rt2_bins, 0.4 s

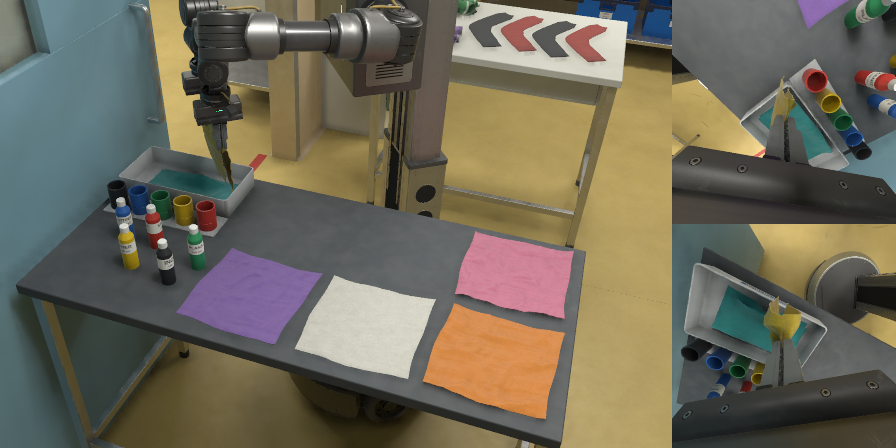R 451 -83 217, 0 0 -100, -100 -5 0, 2. L 444 79 216, -1 0 -100, 100 5 -1, 3. Base. Camera 620 1633 1142, -23 -76 -61, -96 29 1

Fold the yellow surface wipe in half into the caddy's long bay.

0 131 128 128 128 128 132 247 128 128 128 128 128 132 255 128 128 128
